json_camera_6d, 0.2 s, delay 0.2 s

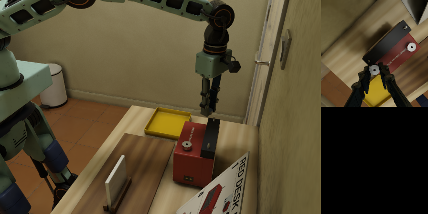R 150 0 878, 0 85 52, -69 38 -62, 24. Base. Camera 660, 0 -85 -53
{"arm": {"position": [0.150, 0.000, 0.878], "rotation": [0.722, 0.365, -0.588, -0.692, 0.377, -0.615], "gripper": 0.024}, "base": [0.000, 0.000, 0.000]}

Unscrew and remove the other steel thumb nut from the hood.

{"arm": {"position": [0.109, 0.014, 0.892], "rotation": [0.534, 0.449, -0.717, -0.846, 0.282, -0.453], "gripper": 0.016}, "base": [0.000, 0.000, 0.000]}
